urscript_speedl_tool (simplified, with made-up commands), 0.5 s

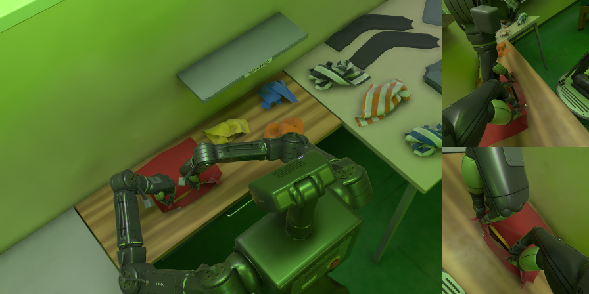R -164 1584 892, 22 96 -17, -76 28 59, 0, tips 16 40 125, 25 49 125, 8 49 126, -10 43 56, -22 42 51. L -251 1562 823, 10 99 -11, -79 1 -61, 0, tips 15 -40 125, 16 -53 126, 6 -45 63, -10 -43 56, -22 -42 51. Base. Camera 2433, -4 83 55, 100 5 0

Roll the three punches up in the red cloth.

right: speedl(in_tool([-0.005, 0.014, -0.030, 0.09, 0.01, 0.01]), a=5)
right: rq_move(255)
right: set_thumb([0.000, 0.000, 0.000])
right: set_index([0.000, 0.000, 0.000])
right: set_middle([0.000, 0.000, 0.000])
right: set_ring([0.000, 0.000, 0.000])
right: set_little([0.000, 0.000, 0.000])
left: speedl(in_tool([-0.020, 0.002, -0.011, 0.00, 0.02, 0.00]), a=5)
left: rq_move(255)
left: set_thumb([0.000, 0.000, 0.000])
left: set_index([0.000, 0.000, 0.000])
left: set_middle([0.000, 0.000, 0.000])
left: set_ring([0.000, 0.000, 0.000])
left: set_little([0.000, 0.000, 0.000])
set_base([0.000, 0.000, 0.000])
